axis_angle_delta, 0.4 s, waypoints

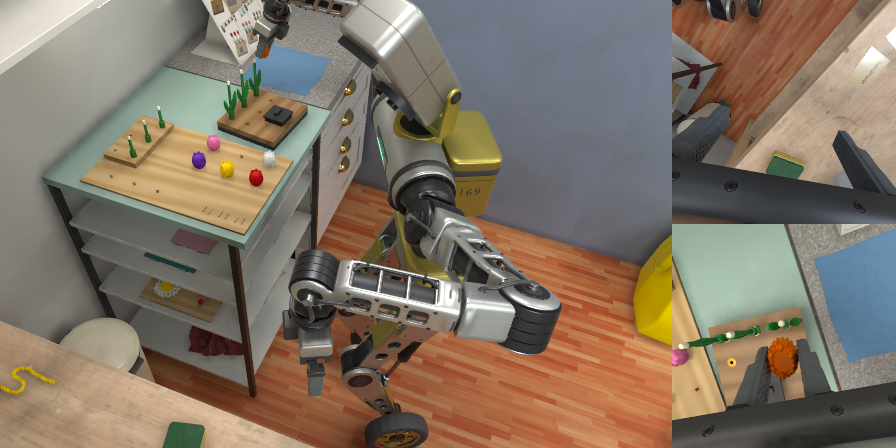R 346 -563 195, 28 -19 -94, -55 -83 0, 28. L 291 431 234, 0 0 -100, 0 100 0, 110. Base. Camera 342 888 1056, -11 -67 -74, -99 11 5

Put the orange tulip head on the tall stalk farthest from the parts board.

right position: 2.3 -1.6 -0.5; rotation: -0.81 0.10 -0.58 0.1; gripper: 2.7
base: 0.0 0.0 0.0
